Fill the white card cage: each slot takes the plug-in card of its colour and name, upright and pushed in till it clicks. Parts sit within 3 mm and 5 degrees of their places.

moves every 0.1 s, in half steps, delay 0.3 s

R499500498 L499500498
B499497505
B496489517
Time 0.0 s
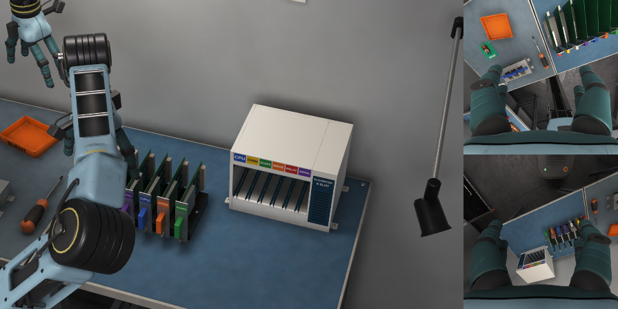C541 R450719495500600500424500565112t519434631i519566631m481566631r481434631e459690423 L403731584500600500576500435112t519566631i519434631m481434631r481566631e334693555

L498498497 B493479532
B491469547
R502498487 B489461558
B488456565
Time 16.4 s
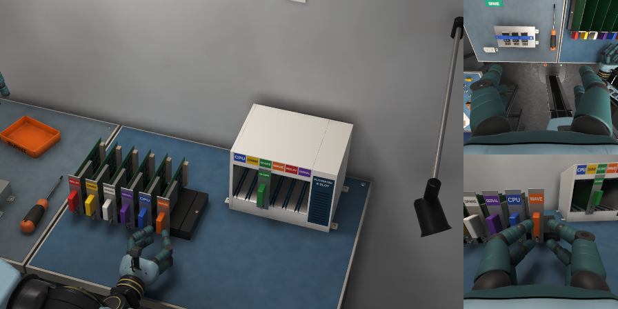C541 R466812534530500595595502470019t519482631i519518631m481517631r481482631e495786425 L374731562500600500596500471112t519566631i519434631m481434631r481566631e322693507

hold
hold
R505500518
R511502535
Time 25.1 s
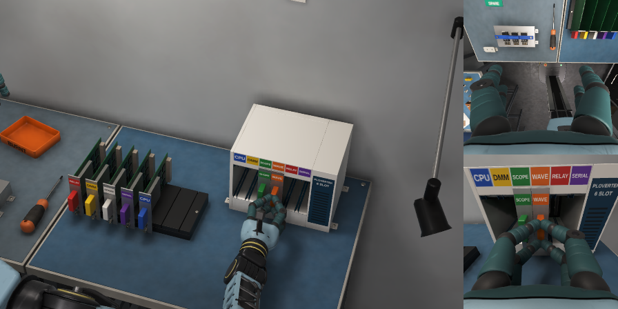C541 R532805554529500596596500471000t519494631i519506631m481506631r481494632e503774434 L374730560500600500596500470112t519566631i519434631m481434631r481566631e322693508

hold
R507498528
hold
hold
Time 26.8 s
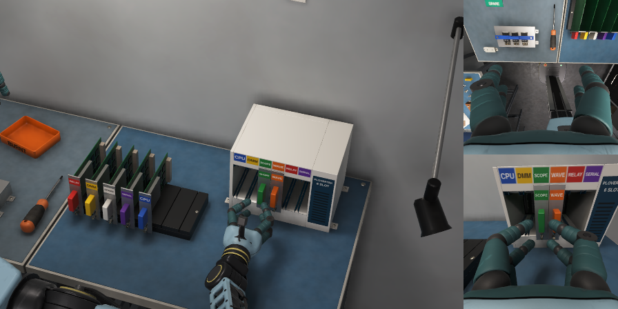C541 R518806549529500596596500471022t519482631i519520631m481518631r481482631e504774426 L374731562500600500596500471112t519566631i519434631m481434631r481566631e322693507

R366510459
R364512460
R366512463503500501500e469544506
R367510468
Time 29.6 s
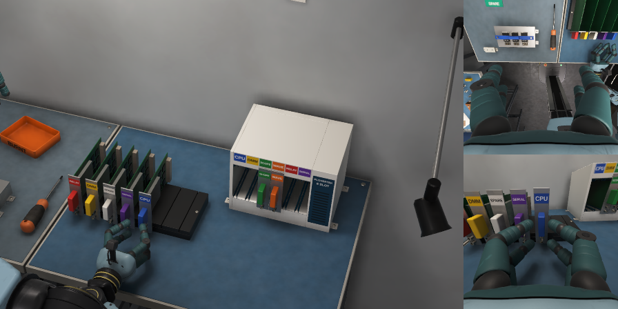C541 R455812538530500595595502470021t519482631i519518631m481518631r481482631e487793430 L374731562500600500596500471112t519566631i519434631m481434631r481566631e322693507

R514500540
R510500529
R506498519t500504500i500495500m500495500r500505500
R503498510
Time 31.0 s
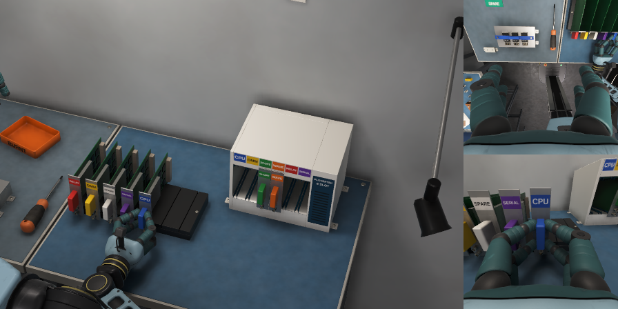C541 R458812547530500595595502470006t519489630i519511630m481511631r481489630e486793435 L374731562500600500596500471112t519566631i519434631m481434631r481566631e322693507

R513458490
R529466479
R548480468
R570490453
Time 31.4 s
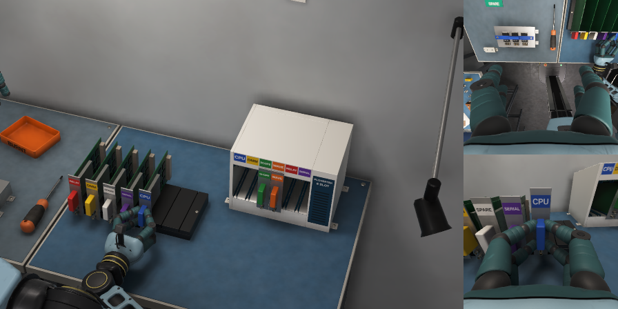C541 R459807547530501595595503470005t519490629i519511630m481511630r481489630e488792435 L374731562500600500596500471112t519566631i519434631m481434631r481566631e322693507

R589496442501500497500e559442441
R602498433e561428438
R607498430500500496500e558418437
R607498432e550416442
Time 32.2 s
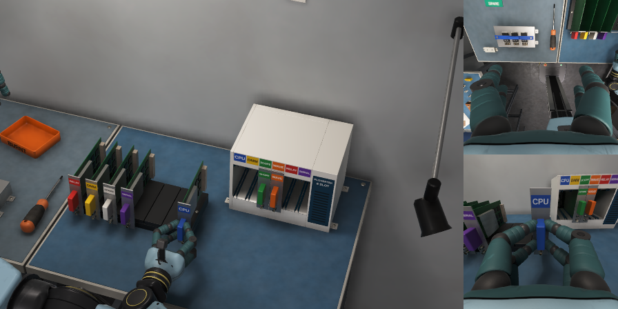C541 R486805530529501596596501471005t519490629i519511630m481511630r481489630e506771416 L374731562500600500596500471112t519566631i519434631m481434631r481566631e322693507

R529498481
R515498489
R507498496t499535473r500548448
hold
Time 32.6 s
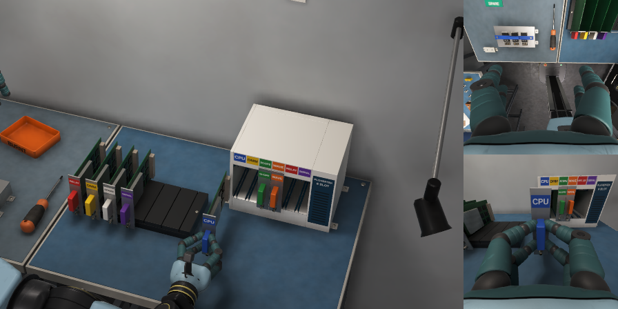C541 R497805523529501596596500471005t519490629i519511630m481511630r481489630e508763412 L374731562500600500596500471112t519566631i519434631m481434631r481566631e322693507

R499498498503500498500
hold
R497498499502500499500
hold
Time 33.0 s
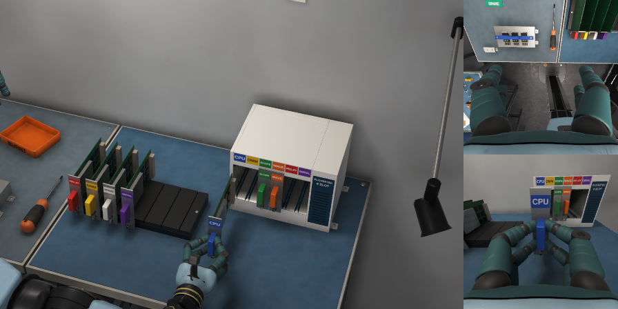C541 R499805523530501596596500470005t518489629i519511630m481511630r481489630e508762412 L374731562500600500596500471112t519566631i519434631m481434631r481566631e322693507

hold
R503498514502502499500
R508500530501504497500
R511500540
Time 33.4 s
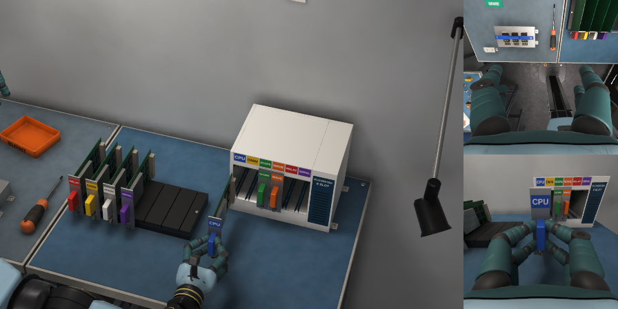C541 R499805523530500596596500470005t518489629i519511630m481511630r481489630e508763412 L374731562500600500596500471112t519566631i519434631m481434631r481566631e322693507

R509498541
R511496540
R511498544
R517496562
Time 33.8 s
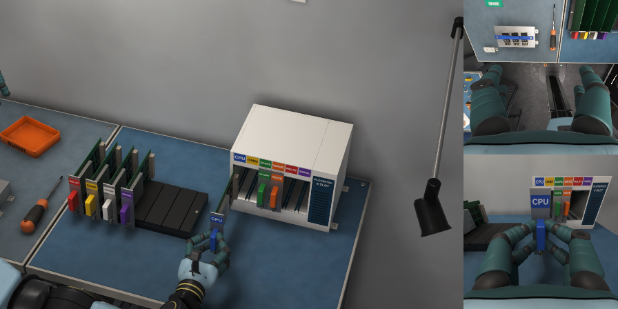C541 R500805528531499595595499469005t518489629i519511630m481511630r481489630e507767415 L374731562500600500596500471112t519566631i519434631m481434631r481566631e322693507

R524498583
R531498602
R533498615e472540585
R533496615
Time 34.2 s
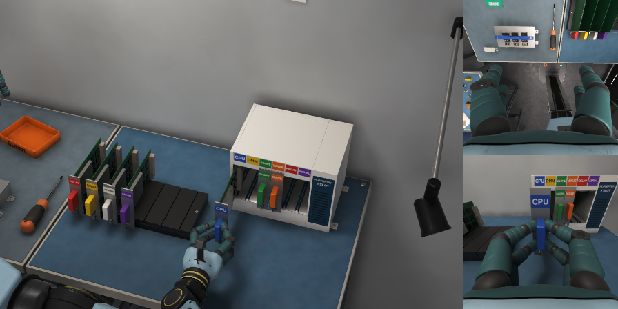C541 R503805537531499595595499469005t518490629i519511630m481511630r481489630e505772420 L374731562500600500596500471112t519566631i519434631m481434631r481566631e322693507

R533496610
R527498588
R519496565
R512498546
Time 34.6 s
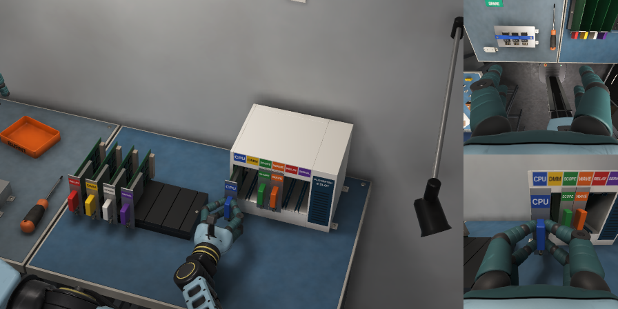C541 R509805556531499595595499469005t518489629i519511630m481511630r481489630e500779435 L374731562500600500596500471112t519566631i519434631m481434631r481566631e322693507

R509498536
R509498527
R509498527
hold
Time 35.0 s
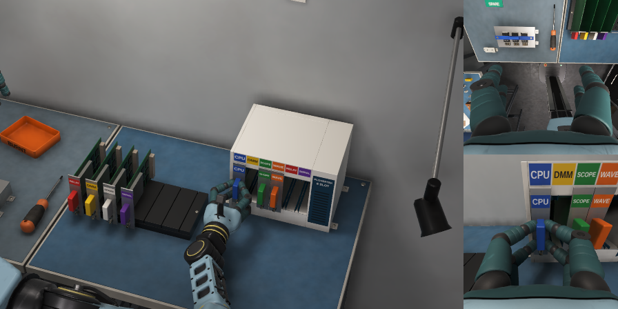C541 R512805567531499595595499469005t518490629i519511630m481511630r481489630e496781443 L374731561500600500596500470112t519566631i519434631m481434631r481566631e322693507

hold
hold
R504498511t500528481i500458464m500458464r500542465
R499498498t500511495i500482491m500482491r500517491
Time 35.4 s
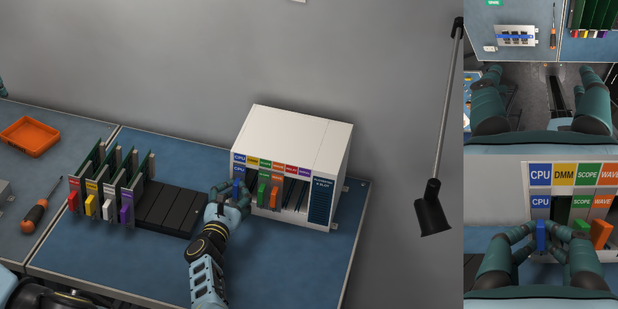C541 R512805567531500595595499469005t518489629i519511630m481511630r481489630e496781443 L374730560500600500596500470112t519566631i519434631m481434631r481566631e323693508

R498498497t500499500i500501500m500501500r500499500
R496498493t500497500i500503500m500503500r500497500
R491498475r500497500
R480498454
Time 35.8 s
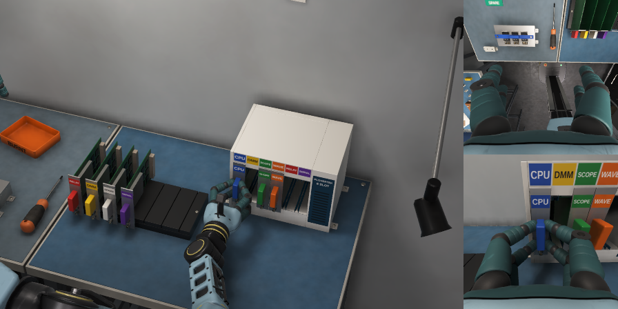C541 R512805567531500595595499469008t518488629i519512630m481512630r481488630e497781442 L374731562500600500596500471112t519566631i519434631m481434631r481566631e323693508

R461500428t500499500
R440502415t500501500e523486439
R417506418t500499501i500502500m500502500r500499500
R396510430501498502500t500498501m500503500r500498500
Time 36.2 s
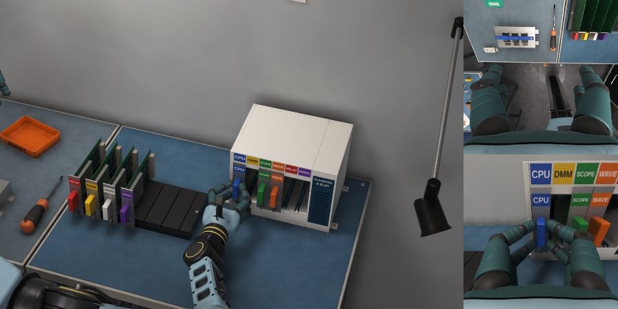C541 R510805563531500595595499469013t518486629i519515631m481515631r481486630e499780436 L374731562500600500596500471112t519566631i519434631m481434631r481566631e322693507

R382514445t500497502i500503501r500497501
R373516455501498502500t500497501
R370516457501498502500
R368516458502498503500i500501500
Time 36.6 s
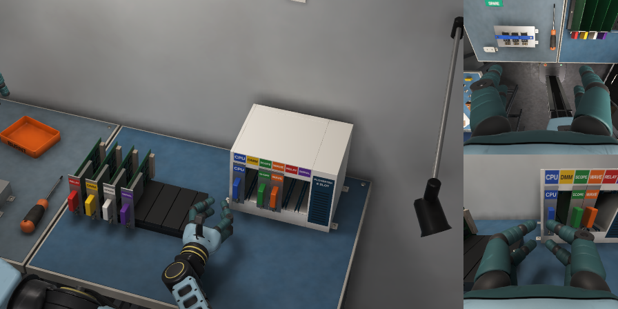C541 R496807549531500595595500469015t518485630i519516631m481516631r481484630e500780428 L374731562500600500596500471112t519566631i519434631m481434631r481566631e322693507

R368514462t500499500e457546509
R369514469m500501501e451548514
R374510480501500502500e444548523
R382508491
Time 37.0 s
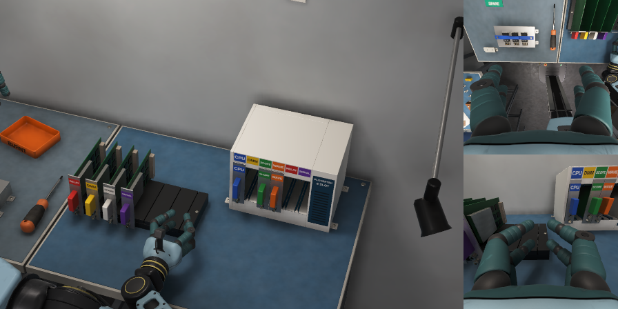C541 R474810542530500595595501470019t518483631i519518631m481517631r481483631e494787427 L374731562500600500596500471112t519566631i519434631m481434631r481566631e322693507

R404504502
R431502507
R457500509
R474500508
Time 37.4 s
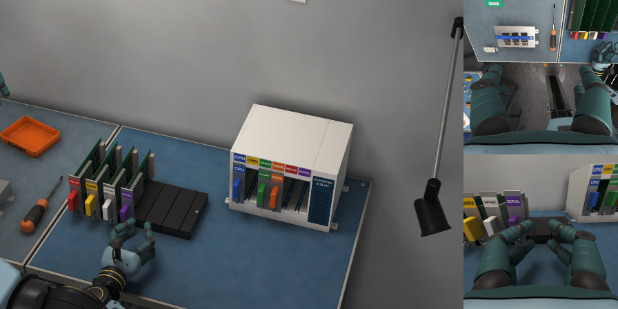C541 R453812539530500595595502470020t518482631i519518631m481518631r481483631e484795431 L374731562500600500596500471112t519566631i519434631m481434631r481566631e322693507

R487500505
R495498503
R498498501
hold
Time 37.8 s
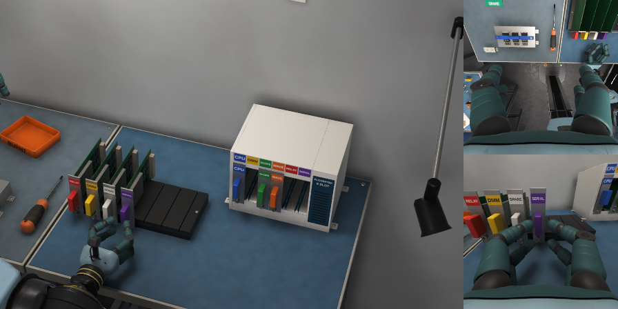C541 R445812541530500595595502470020t518482631i519518631m481519631r481483631e480798434 L374731562500600500596500471112t519566631i519434631m481434631r481566631e322693507

hold
R505498518
R511498535
R513498543
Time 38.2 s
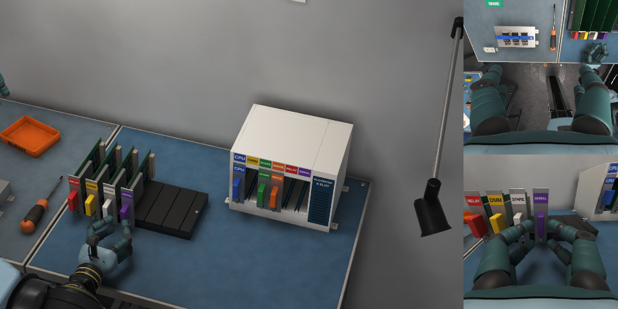C541 R445812541530500595595502470020t518482631i519518631m481519631r481483631e480798434 L374731562500600500596500471112t519566631i519434631m481434631r481566631e322693507

R511498540
R510498529
R508498518t500505500i500495500m500494500r500505500
R503498510
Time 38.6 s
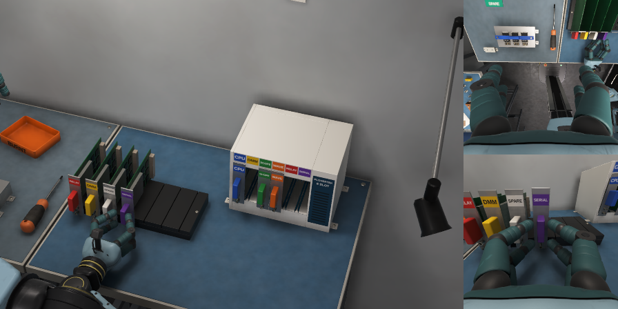C541 R447812548530500595595502470020t518482631i519518631m481519631r481483631e478798438 L374731562500600500596500471112t519566631i519434631m481434631r481566631e322693507

Rt500505500i500495500m500494500
Rt500505500i500495500m500494500r500505500
R500498500t500501500i500499500m500499499r500505500
Rt500508497i500487495m500485494r500513495
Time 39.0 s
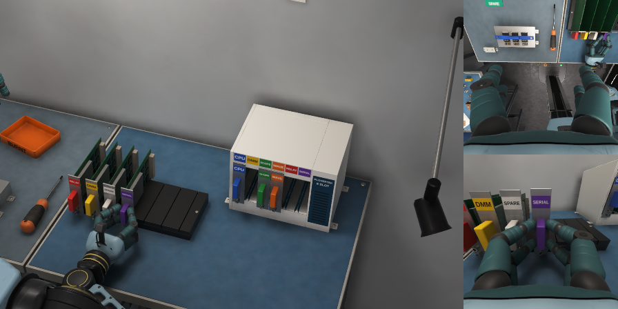C541 R448812551530500595595502470011t518487631i519514631m481514632r481487631e478798439 L374731562500600500596500471112t519566631i519434631m481434631r481566631e322693507

Rt500524486i500464476m500463475r500535477
Rt500536473i500451452m500450451r500547453
Rt500537469i500451446m500450444r500549446
R500490496
R500472496t500536471m500451445e512492505
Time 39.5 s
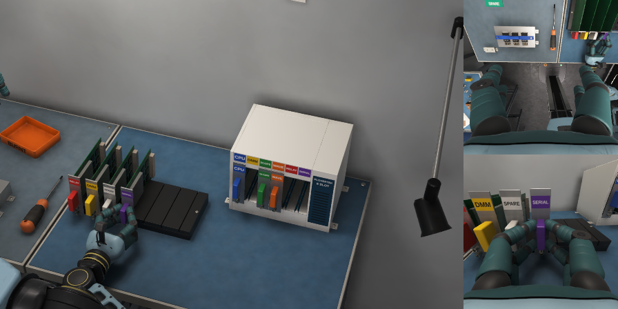C541 R448812551530500595595502470006t518489630i519511631m481511631r481489631e478798440 L374731562500600500596500471112t519566631i519434631m481434631r481566631e322693507

R503460494
R509458488
R524468473
R539482455
